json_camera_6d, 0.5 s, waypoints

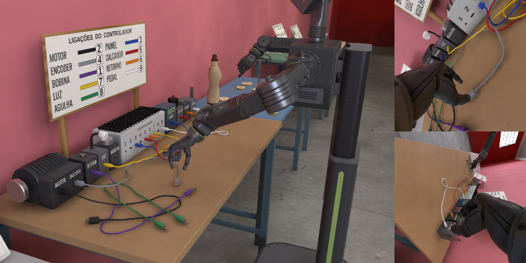R 221 -289 2148, -57 70 43, -29 31 -90, 14, tips 12 21 104, 13 58 105, 6 36 62, -8 34 55, -18 33 50. L -66 121 1457, -7 99 11, 99 8 -9, 18, tips 13 -18 105, 13 -61 106, 6 -36 62, -8 -34 56, -18 -33 50. Base. Camera 652, 2 -94 -33
{"right": {"position": [0.221, -0.289, 2.148], "rotation": [0.766, 0.642, -0.029, -0.294, 0.311, -0.904], "gripper": 0.014, "thumb": [0.012, 0.021, 0.104], "index": [0.013, 0.058, 0.105], "middle": [0.006, 0.036, 0.062], "ring": [-0.008, 0.034, 0.055], "little": [-0.018, 0.033, 0.050]}, "left": {"position": [-0.066, 0.121, 1.457], "rotation": [0.094, -0.105, 0.990, 0.993, 0.081, -0.086], "gripper": 0.018, "thumb": [0.013, -0.018, 0.105], "index": [0.013, -0.061, 0.106], "middle": [0.006, -0.036, 0.062], "ring": [-0.008, -0.034, 0.056], "little": [-0.018, -0.033, 0.050]}, "base": [0.000, 0.000, 0.000]}

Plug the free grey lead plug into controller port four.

{"right": {"position": [0.221, -0.289, 2.148], "rotation": [0.766, 0.642, -0.029, -0.294, 0.310, -0.904], "gripper": 0.014, "thumb": [0.013, 0.021, 0.104], "index": [0.012, 0.057, 0.105], "middle": [0.006, 0.036, 0.062], "ring": [-0.008, 0.033, 0.055], "little": [-0.018, 0.033, 0.049]}, "left": {"position": [-0.070, 0.169, 1.454], "rotation": [0.077, -0.097, 0.992, 0.995, 0.074, -0.071], "gripper": 0.018, "thumb": [0.013, -0.018, 0.105], "index": [0.013, -0.061, 0.106], "middle": [0.006, -0.036, 0.062], "ring": [-0.009, -0.034, 0.055], "little": [-0.018, -0.033, 0.050]}, "base": [0.000, 0.000, 0.000]}
